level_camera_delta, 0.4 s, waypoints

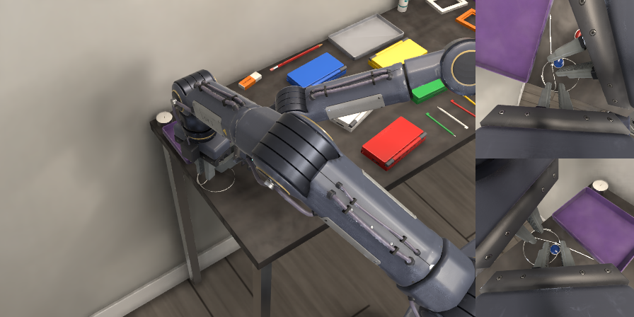R -62 922 760, -65 76 7, 10 -1 100, 21. L -96 909 726, 0 100 0, 77 0 -64, 14. Camera 940, -2 77 64, 100 3 0

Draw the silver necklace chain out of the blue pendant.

R505500510499480501480 L507521508500500501500
